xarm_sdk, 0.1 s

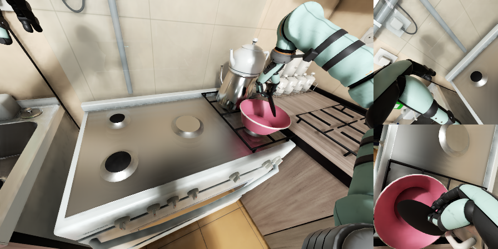R 499 -505 194, -28 -59 -76, 50 58 -64, 0, tips 13 40 102, 18 53 104, 3 54 104. L 562 115 345, 0 1 -100, -100 0 0, 81, tips 13 10 103, 18 -89 104, 3 -90 105. Camera 226 -36 401, 66 -33 -68, -37 -92 10
right.set_servo_cartesian([498.9, -504.9, 194.0, -139.6, 7.4, 146.0])
right.set_gripper_position(5)
right.move_thumb(13.0, 40.2, 102.0)
right.move_index(18.0, 52.6, 104.4)
right.move_middle(3.2, 54.0, 103.9)
left.set_servo_cartesian([561.6, 114.9, 345.5, 179.7, 0.3, -89.8])
left.set_gripper_position(850)
left.move_thumb(12.7, 10.3, 103.3)
left.move_index(17.8, -89.0, 104.3)
left.move_middle(3.4, -89.5, 105.2)

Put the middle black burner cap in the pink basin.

right.set_servo_cartesian([494.4, -512.0, 167.9, -139.6, 7.5, 146.1])
right.set_gripper_position(0)
right.move_thumb(18.6, 66.8, 83.8)
right.move_index(16.6, 29.3, 93.0)
right.move_middle(3.6, 44.1, 99.6)
left.set_servo_cartesian([561.3, 114.5, 345.6, 179.7, 0.3, -89.8])
